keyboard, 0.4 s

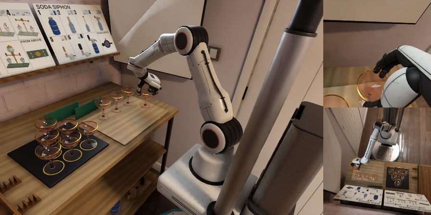R -33 583 1193, -18 94 31, 88 1 48, 79, tips 21 15 177, 33 117 178, 9 114 178, -14 58 83, -31 58 75. Base. Camera 699, 6 50 87, 99 -11 0

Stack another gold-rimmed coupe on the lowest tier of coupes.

> a8 r38 s27 q2 x15 ring -1 2 -1 little 0 1 -2
